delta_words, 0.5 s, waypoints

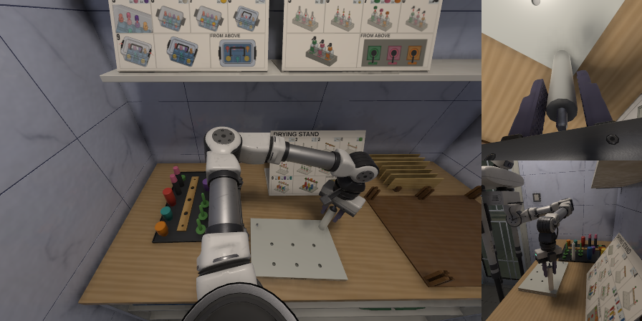R 313 517 320, 0 100 0, -66 0 75, 33. Base. Camera 633, 0 65 76, 100 0 0

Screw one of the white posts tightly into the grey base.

R right 0 ccw 64 B500500500
